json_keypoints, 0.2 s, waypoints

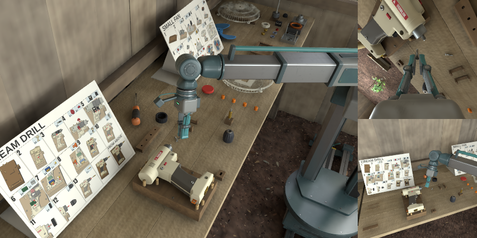R 603 -601 122, 29 13 -95, -57 -77 -28, 8. Base. Camera 1345 -275 920, -67 -31 -67, -46 89 5
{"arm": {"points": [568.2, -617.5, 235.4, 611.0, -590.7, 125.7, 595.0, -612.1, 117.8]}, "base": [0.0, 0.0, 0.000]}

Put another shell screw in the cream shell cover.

{"arm": {"points": [570.3, -639.0, 234.0, 625.5, -598.0, 135.2, 610.6, -607.3, 125.0]}, "base": [0.1, 0.0, 0.000]}
